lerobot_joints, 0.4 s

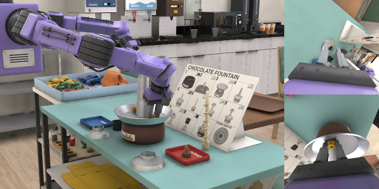R joints 61 71 101 93 -56 -74 -49, 494 -327 115, 5 41 -91, -99 11 -1, 25. L joints 90 22 79 46 -31 -77 -133, 683 110 230, 9 -53 -84, 15 -83 54, 26. Torso joints 822. Base. Camera -310 -1543 537, 51 83 -23, 85 -53 0
{"right_j1.pos": 60.6, "right_j2.pos": 70.9, "right_j3.pos": 101.1, "right_j4.pos": 93.4, "right_j5.pos": -56.3, "right_j6.pos": -74.4, "right_j7.pos": -48.7, "right_grip.pos": 27, "left_j1.pos": 89.5, "left_j2.pos": 21.8, "left_j3.pos": 78.8, "left_j4.pos": 45.9, "left_j5.pos": -30.9, "left_j6.pos": -77.2, "left_j7.pos": -133.1, "left_grip.pos": 27, "t1.pos": 822.5, "forward.pos": 0.0, "left.pos": 0.0, "turn_left.pos": 0.0}

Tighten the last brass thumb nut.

{"right_j1.pos": 62.2, "right_j2.pos": 79.3, "right_j3.pos": 94.7, "right_j4.pos": 111.1, "right_j5.pos": -89.3, "right_j6.pos": -53.5, "right_j7.pos": 13.6, "right_grip.pos": 18, "left_j1.pos": 89.5, "left_j2.pos": 21.6, "left_j3.pos": 78.8, "left_j4.pos": 45.4, "left_j5.pos": -30.8, "left_j6.pos": -77.4, "left_j7.pos": -133.1, "left_grip.pos": 27, "t1.pos": 822.3, "forward.pos": -0.1, "left.pos": 0.0, "turn_left.pos": 0.0}
